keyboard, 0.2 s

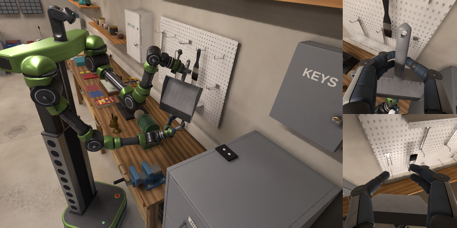R 104 752 1094, 59 -48 65, -71 8 70, 44, tips 0 -31 146, 12 30 147, -12 30 147. L 107 423 1087, 51 51 69, 81 -1 -59, 15, tips 0 18 144, 12 -15 146, -12 -15 147. Camera 1151, 4 55 83, 100 -6 0

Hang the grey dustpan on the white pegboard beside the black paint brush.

R> d18 r8 w26 i4 e4 l2 L> x15
